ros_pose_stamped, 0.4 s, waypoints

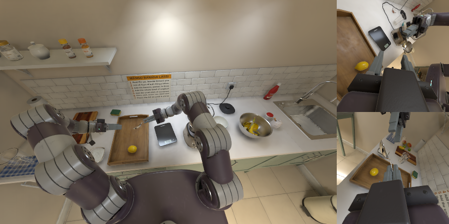R 481 103 1246, -9 94 -33, 76 28 59, 6. L 437 269 1266, 27 -82 -50, -58 -56 59, 52. Base. Head -6 49. Camera 20 -6 1861, 65 -6 -76, -10 -100 0
right_pose: {position: {x: 0.4808, y: 0.1027, z: 1.2455}, orientation: {x: -0.318, y: -0.751, z: -0.509, w: 0.275}}
right_gripper: {position: 0.0060}
left_pose: {position: {x: 0.4366, y: 0.2691, z: 1.2664}, orientation: {x: 0.841, y: -0.212, z: 0.267, w: 0.421}}
left_gripper: {position: 0.0516}
base: {forward: 0.0000, left: 0.0000, turn_left: 0.000}
head: {pan: -0.096, tilt: 0.861}

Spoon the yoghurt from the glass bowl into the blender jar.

right_pose: {position: {x: 0.4662, y: 0.1203, z: 1.2661}, orientation: {x: -0.407, y: -0.681, z: -0.480, w: 0.374}}
right_gripper: {position: 0.0000}
left_pose: {position: {x: 0.4271, y: 0.3598, z: 1.2277}, orientation: {x: 0.869, y: -0.154, z: 0.300, w: 0.361}}
left_gripper: {position: 0.0471}
